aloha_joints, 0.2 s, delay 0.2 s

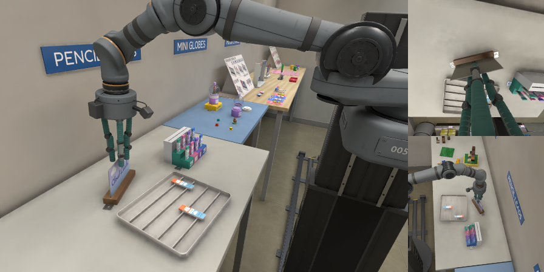R joints 62 21 71 51 -17 65 -62, 194 -649 929, 2 -4 -100, -64 -77 2, 30. Torso joints 880. Base. Camera 639 -190 1293, -83 -36 -43, -43 90 5
[1.085, 0.375, 1.241, 0.886, -0.291, 1.137, -1.088, 0.23, 0.880, 0.000, 0.000, 0.000]

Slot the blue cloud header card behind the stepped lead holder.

[1.076, 0.387, 1.241, 0.900, -0.281, 1.110, -1.084, 0.23, 0.880, 0.000, 0.000, 0.000]
